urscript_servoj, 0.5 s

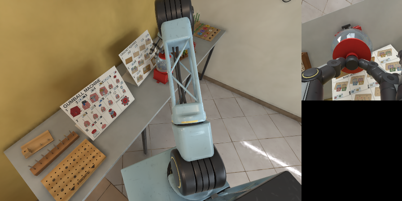R joints 11 51 -17 65 15 66 -129, 855 -289 276, 0 1 -100, -18 98 1, 23, tips 0 -24 176, 30 107 170, 0 23 177, -30 107 171. Torso joints 627. Base. Camera 9 174 920, 56 -23 -80, -38 -93 0
servoj([0.1954, 0.8862, -0.3018, 1.1352, 0.2646, 1.1566, -2.2481])
rq_move(216)
set_thumb([0.000, -0.024, 0.176])
set_index([0.030, 0.107, 0.170])
set_middle([0.000, 0.023, 0.177])
set_ring([-0.030, 0.107, 0.171])
set_torso([0.627])
set_base([0.000, 0.000, 0.0000])

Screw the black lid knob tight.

servoj([0.1004, 0.9173, -0.4918, 1.1347, 0.4243, 1.1878, -1.4020])
rq_move(241)
set_thumb([0.000, -0.005, 0.168])
set_index([0.030, 0.099, 0.175])
set_middle([0.000, -0.004, 0.166])
set_ring([-0.030, 0.096, 0.176])
set_base([0.000, 0.000, -0.0001])
